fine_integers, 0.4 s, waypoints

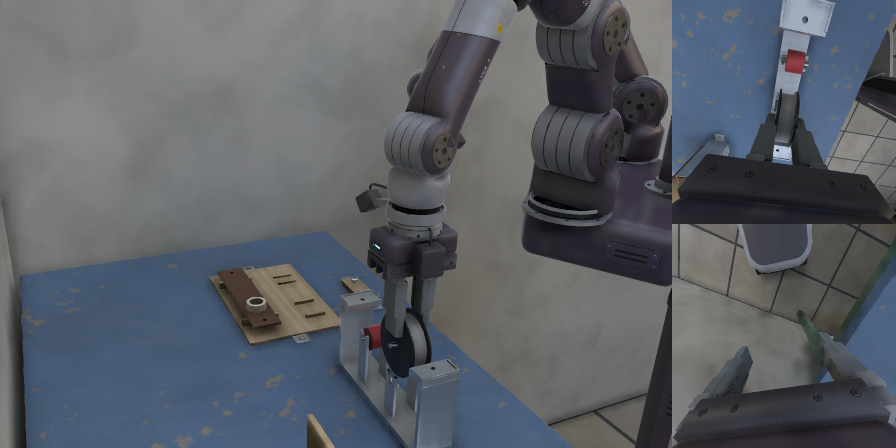R 413 -17 106, 0 0 -100, 0 100 0, 94. L 151 518 141, 0 1 -100, -53 -85 -1, 26. Base. Camera -167 1170 550, 51 -78 -37, -83 -56 3
41279,-1717,10603,2,-31397,33,9400,15105,51777,14141,-30135,8559,86,2553,0,0,0

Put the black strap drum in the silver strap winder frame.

41259,-1723,10611,2,-31406,16,9400,15025,51753,13165,-30127,8559,85,1561,3,-14,-1
